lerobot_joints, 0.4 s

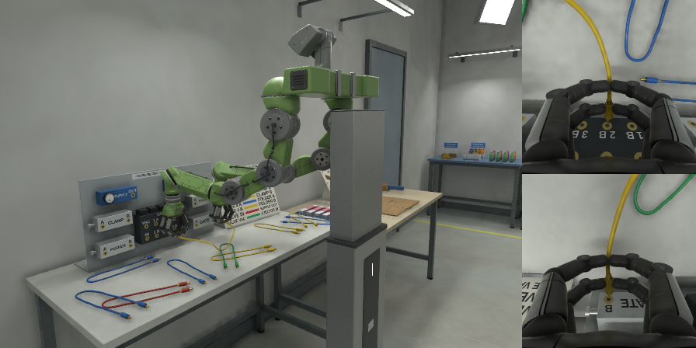R joints -29 20 37 39 38 -117 -22, 553 57 77, 3 -1 -100, 0 100 -1, 0, tips 19 -8 131, 18 7 131, -18 11 130, -18 -12 130. L joints 15 10 41 53 47 -129 -59, 554 328 86, 0 0 -100, 0 100 0, 0, tips 19 7 132, 18 -7 132, -18 -12 131, -18 12 131. Torso joints 814. Base. Camera -665 1188 578, 64 -75 -16, -76 -65 -2
{"right_j1.pos": -28.8, "right_j2.pos": 20.2, "right_j3.pos": 37.1, "right_j4.pos": 39.3, "right_j5.pos": 37.9, "right_j6.pos": -116.8, "right_j7.pos": -22.3, "right_grip.pos": 0, "right_thumb_x.pos": 18.6, "right_thumb_y.pos": -8.0, "right_thumb_z.pos": 130.9, "right_index_x.pos": 18.4, "right_index_y.pos": 6.9, "right_index_z.pos": 130.7, "right_middle_x.pos": -18.4, "right_middle_y.pos": 10.8, "right_middle_z.pos": 129.5, "right_ring_x.pos": -18.4, "right_ring_y.pos": -11.7, "right_ring_z.pos": 129.5, "left_j1.pos": 15.3, "left_j2.pos": 9.9, "left_j3.pos": 40.8, "left_j4.pos": 52.6, "left_j5.pos": 46.5, "left_j6.pos": -129.3, "left_j7.pos": -58.6, "left_grip.pos": 0, "left_thumb_x.pos": 18.7, "left_thumb_y.pos": 7.3, "left_thumb_z.pos": 132.4, "left_index_x.pos": 18.4, "left_index_y.pos": -6.5, "left_index_z.pos": 132.1, "left_middle_x.pos": -18.4, "left_middle_y.pos": -11.5, "left_middle_z.pos": 130.6, "left_ring_x.pos": -18.4, "left_ring_y.pos": 12.3, "left_ring_z.pos": 130.8, "t1.pos": 813.7, "forward.pos": 0.0, "left.pos": 0.0, "turn_left.pos": 0.0}

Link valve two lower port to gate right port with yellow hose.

{"right_j1.pos": -28.5, "right_j2.pos": 22.2, "right_j3.pos": 34.2, "right_j4.pos": 38.4, "right_j5.pos": 36.0, "right_j6.pos": -113.2, "right_j7.pos": -24.5, "right_grip.pos": 0, "right_thumb_x.pos": 18.4, "right_thumb_y.pos": 12.7, "right_thumb_z.pos": 112.8, "right_index_x.pos": 18.4, "right_index_y.pos": -23.9, "right_index_z.pos": 102.4, "right_middle_x.pos": -18.4, "right_middle_y.pos": -17.3, "right_middle_z.pos": 105.8, "right_ring_x.pos": -18.4, "right_ring_y.pos": 18.2, "right_ring_z.pos": 105.8, "left_j1.pos": 15.2, "left_j2.pos": 10.9, "left_j3.pos": 38.8, "left_j4.pos": 52.4, "left_j5.pos": 44.9, "left_j6.pos": -126.6, "left_j7.pos": -60.2, "left_grip.pos": 0, "left_thumb_x.pos": 18.5, "left_thumb_y.pos": -15.5, "left_thumb_z.pos": 112.0, "left_index_x.pos": 18.4, "left_index_y.pos": 26.0, "left_index_z.pos": 101.0, "left_middle_x.pos": -18.4, "left_middle_y.pos": 19.4, "left_middle_z.pos": 105.4, "left_ring_x.pos": -18.4, "left_ring_y.pos": -18.8, "left_ring_z.pos": 104.7, "t1.pos": 813.7, "forward.pos": 0.1, "left.pos": 0.2, "turn_left.pos": 0.0}
